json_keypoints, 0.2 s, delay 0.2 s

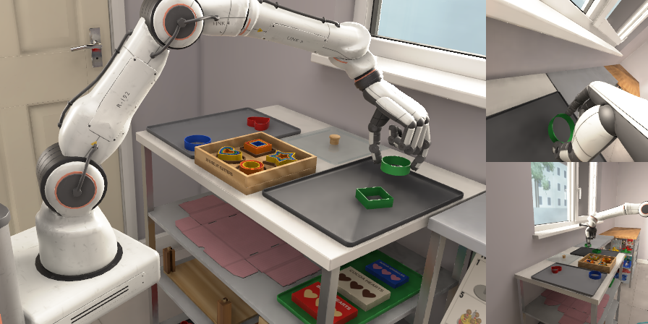R 666 -401 935, 1 -2 -100, 24 -97 2, 41, tips 21 23 176, 21 108 178, 9 62 97, -14 58 86, -30 57 78. Base. Camera -435 -804 1391, 72 57 -39, 63 -78 3
{"arm": {"points": [665.1, -398.8, 1055.3, 658.9, -371.2, 934.7, 673.7, -430.5, 935.9], "thumb": [21.2, 22.7, 176.4], "index": [21.1, 108.5, 178.3], "middle": [9.1, 61.8, 96.7], "ring": [-13.7, 58.2, 86.2], "little": [-30.4, 57.0, 78.0]}, "base": [0.0, 0.0, 0.000]}

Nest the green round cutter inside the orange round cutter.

{"arm": {"points": [617.5, -320.7, 1058.2, 608.7, -294.6, 937.8, 627.1, -350.5, 938.7], "thumb": [21.3, 23.9, 176.3], "index": [21.9, 106.6, 178.3], "middle": [9.1, 61.8, 101.9], "ring": [-13.8, 57.9, 90.3], "little": [-30.1, 55.5, 82.0]}, "base": [-0.1, 0.1, 0.000]}
